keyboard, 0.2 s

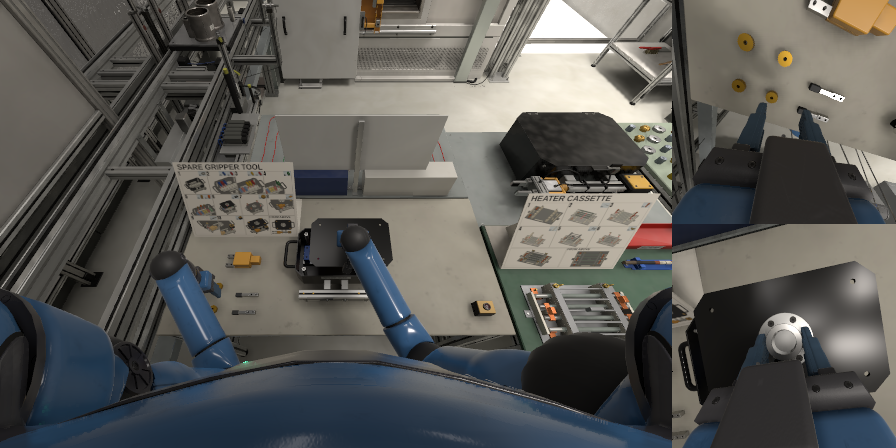R 51 768 422, 1 87 50, 100 0 -1, 48. L -399 795 237, 0 100 0, 98 0 18, 48. Base. Head 0 58. Camera 906, 0 85 53, 100 0 0

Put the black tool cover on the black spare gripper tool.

R> a27 s14 x13
